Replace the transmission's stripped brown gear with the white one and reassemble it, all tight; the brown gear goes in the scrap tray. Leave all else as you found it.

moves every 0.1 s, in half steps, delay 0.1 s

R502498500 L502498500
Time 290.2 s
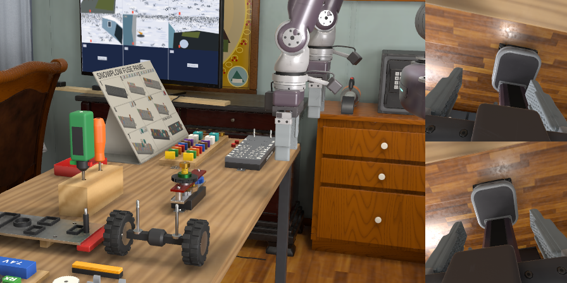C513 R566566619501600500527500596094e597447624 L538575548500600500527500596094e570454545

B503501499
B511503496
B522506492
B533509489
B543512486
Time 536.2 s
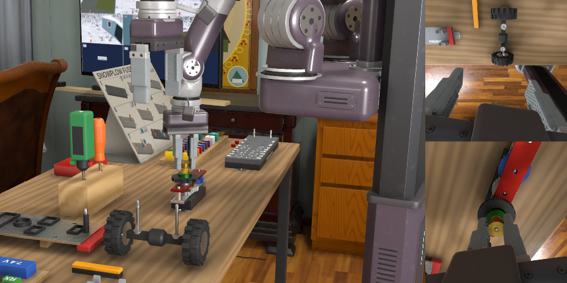C513 R486594587500600499598500520022e522479606 L477541506500600500544500590092e518435536

R502500500500600500500
R502500500500600500500
R502500500498596500513
R502500500500558500500
R502500500500518500500
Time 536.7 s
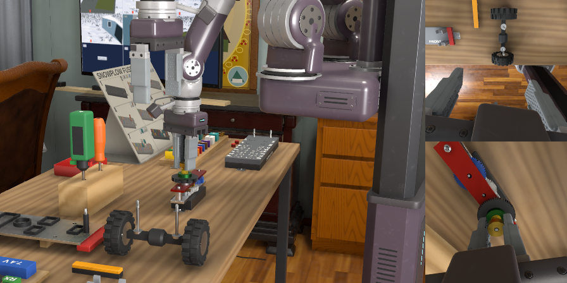C513 R486594587500600499572500431024e522479606 L477541506500600500544500590092e518435536

hold
R502498500500494500500
R502498500500456500500
R502498500500416500500
R501498502500402500500
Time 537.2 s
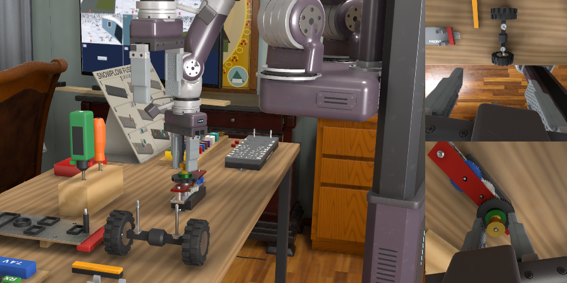C513 R486594587500600499582500443035e522479606 L477541506500600500544500590092e518435536

R501498502500400502500
R504498501500398502500
R504498501500398500500
R502498500500398500500
R501498502500398500500
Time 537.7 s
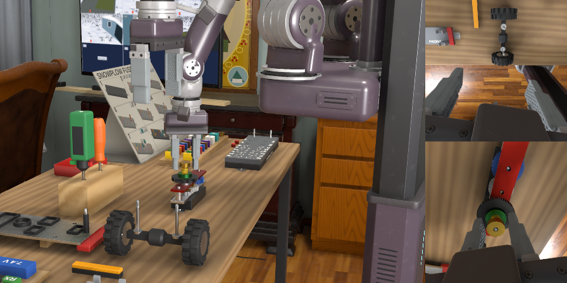C513 R487594587500600499596500527035e522479606 L477541506500600500544500590092e518435536

R501498502500398502500
R502498500500400502500
R502498500502400500500
R502500500502398500500
R502500500500398500500
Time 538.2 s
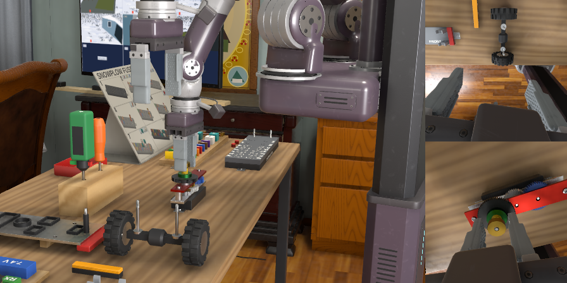C513 R487594587500600500522500598035e522479606 L477541506500600500544500590092e518435536

R501498502500398500500
R501498502500398502500
R503498503500398502500
R504498501502398500500
R502498500502398500500
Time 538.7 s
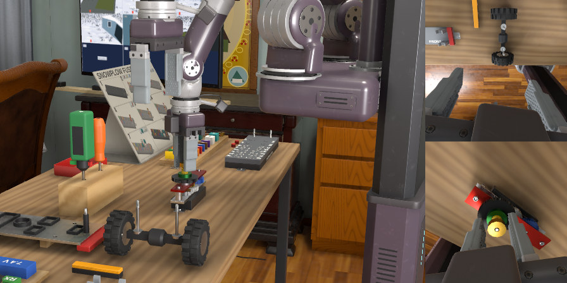C513 R487594587500600500438501579035e522479606 L477541506500600500544500590092e518435536

R500500500500398502500
R501500502500398502500
R501498502500400500500
R502498500500400500500
R502498500500398502500
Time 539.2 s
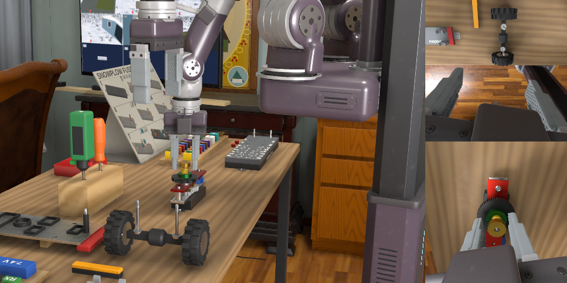C513 R486594587500600500400500492035e522479606 L477541506500600500544500590092e518435536

R504498501501398502500
R502498500501398502500
R502498500500398500500
R501498502500400500500
R501500502500406502500
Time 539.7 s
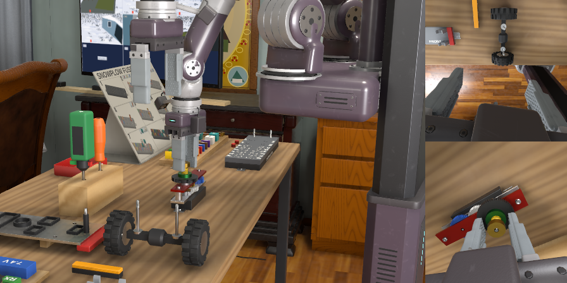C513 R487594587500600500451500413035e522479606 L477541506500600500544500590092e518435536

R502500500500442502500
R502498500500482500500
hold
hold
R502498500500500500465
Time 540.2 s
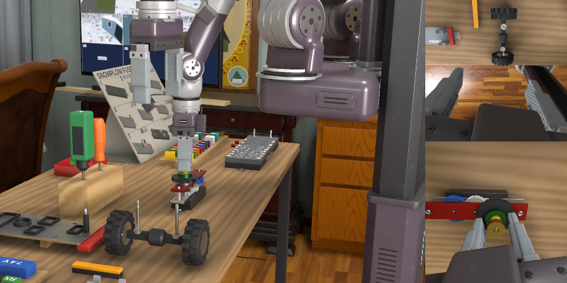C513 R487594587500600500494500400035e522479606 L477541506500600500544500590092e518435536

hold
hold
hold
R500498500500508502500
R500498500500544502500
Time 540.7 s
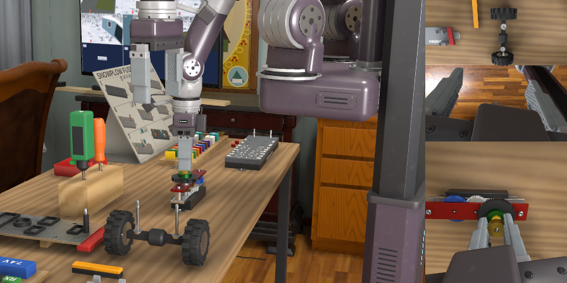C513 R487594587500600500494500400022e522479606 L477541506500600500544500590092e518435536

R500498500498580500500
R500498500498596500500
R500500500498600500500
R502500500500600500500
R502500500500600500500
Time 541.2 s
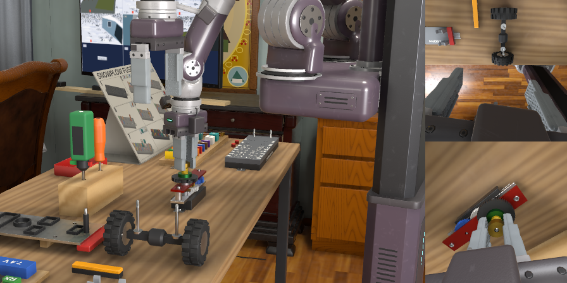C513 R487594587500600500418500442022e522479606 L477541506500600500544500590092e518435536

R501500502498600500500
R501500502498600500500
R501500502500600500500
R501500502500598500500
R504500501498598500500
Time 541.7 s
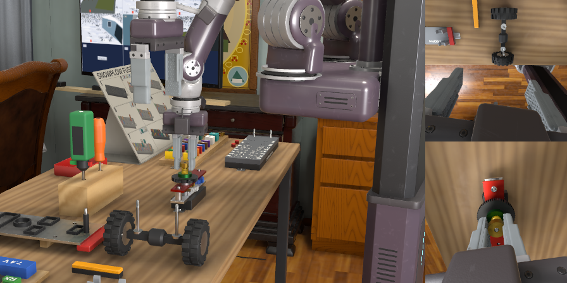C513 R486594587500600500403500525022e522479606 L477541506500600500544500590092e518435536

R504500501498600500500
R504500501499600498500
R504500501499600498500
R504500501499600498500
R504500501498600500500
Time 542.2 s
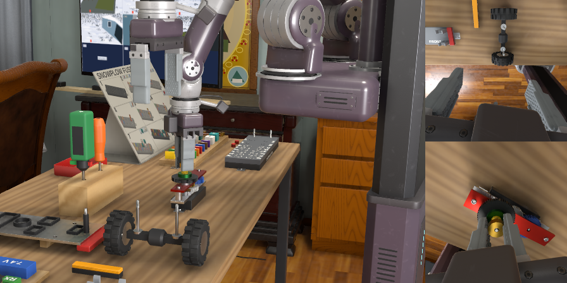C513 R486594587500600500474500597022e521479606 L476541506500600500544500590092e518435536

R504500501498600500500
R504500501498596500500
R504500499498570500500
R504500499498544500500
R504500499498532500500
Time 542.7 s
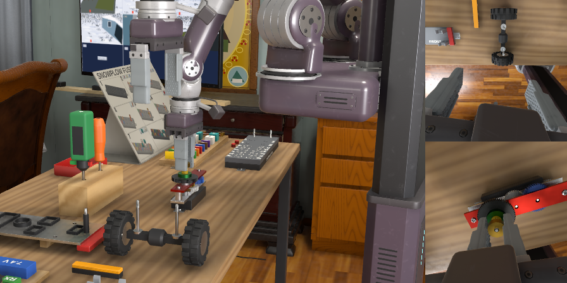C513 R486594587500600500543500590022e521479606 L476541506500600500544500590092e518435536

R504500499498532500500
R504500499498532500500
R504500499498530500500
R504500499498532500500
R504500499498532500500
